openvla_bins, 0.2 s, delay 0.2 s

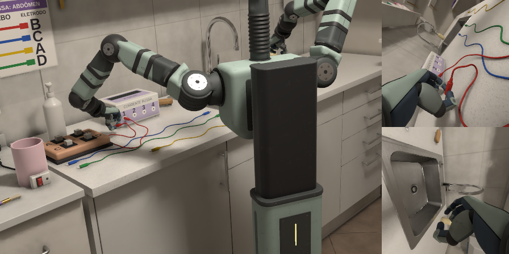R 374 -312 2001, 44 59 68, -75 -17 63, 12, tips 14 22 91, 15 57 91, 5 36 62, -9 33 55. L -290 2 1825, 15 82 56, -46 56 -69, 1, tips 19 -28 90, 16 -45 92, 5 -37 53, -8 -37 47. Base. Camera 614, -8 -94 -33

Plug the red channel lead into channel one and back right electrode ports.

128 128 128 128 128 128 40 128 128 128 128 128 128 128 128 128 128 128 128 137 130 134 124 117 153 0 129 127 127 128 128 128 128 128 128 128 128 128 128 128 128
